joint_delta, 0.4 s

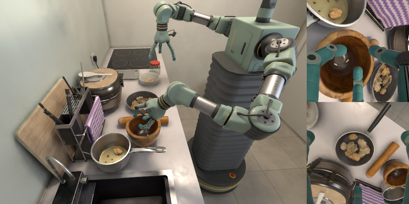R joints 104 24 -89 91 -117 118 118, 514 -90 328, 0 0 -100, 0 100 0, 142, tips 0 -82 147, 71 41 147, -71 41 147. L joints 56 52 -54 96 -142 70 -2, 646 297 180, 63 -22 -75, 69 -29 66, 42, tips 0 29 147, 25 -15 147, -25 -14 146. Torso joints 483. Camera 622 831 689, -5 -79 -61, -100 7 0

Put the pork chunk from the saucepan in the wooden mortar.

R499500499499500499499500 L362557613475483315595501t500500500i500500500m500500500
